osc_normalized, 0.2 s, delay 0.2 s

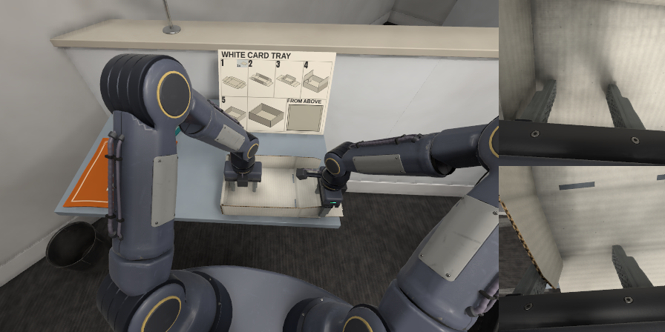R 420 -148 26, 0 0 -100, 99 14 0, 70. L 435 104 15, 0 0 -100, 14 -99 0, 60. Base. Camera 43 13 694, 58 11 -81, 18 -98 0

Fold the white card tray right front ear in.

[0.077, 0.079, 0.001, 0.000, 0.000, 0.000, -0.28, 0.000, 0.000, 0.000, 0.000, 0.000, 0.000, -0.08, 0.000, 0.000, 0.000]
